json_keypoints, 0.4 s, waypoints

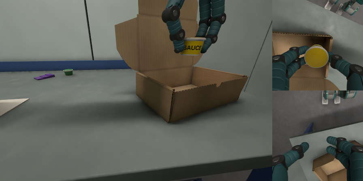R 313 -237 184, 1 0 -100, 0 100 0, 36, tips 0 -27 146, 12 26 146, -12 26 147. L 432 -80 154, -2 0 -100, -48 88 1, 31, tips 0 24 145, 12 -26 146, -12 -23 146. Base. Head 4 22. Camera 197 6 153, 92 6 -38, 6 -100 0
{"right": {"points": [312.2, -237.2, 303.8, 313.0, -265.1, 183.8, 313.0, -209.4, 183.8], "thumb": [0.0, -26.6, 145.6], "index": [11.5, 26.3, 146.1], "middle": [-11.5, 25.9, 146.8]}, "left": {"points": [433.8, -80.1, 274.2, 419.6, -57.7, 154.4, 444.1, -102.7, 154.1], "thumb": [0.0, 23.8, 144.9], "index": [11.5, -25.6, 146.4], "middle": [-11.5, -23.3, 146.4]}, "base": [0.0, 0.0, 0.000], "head": [0.062, 0.387]}

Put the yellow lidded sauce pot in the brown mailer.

{"right": {"points": [312.2, -237.3, 303.6, 312.9, -265.0, 183.6, 312.9, -209.5, 183.7], "thumb": [0.0, -26.2, 145.1], "index": [11.5, 26.1, 146.1], "middle": [-11.5, 25.8, 146.9]}, "left": {"points": [472.4, -100.0, 203.3, 462.8, -85.1, 83.2, 480.0, -117.4, 83.4], "thumb": [0.0, 12.1, 141.0], "index": [11.5, -15.6, 143.6], "middle": [-11.5, -15.1, 144.2]}, "base": [0.1, 0.0, 0.000], "head": [0.060, 0.384]}
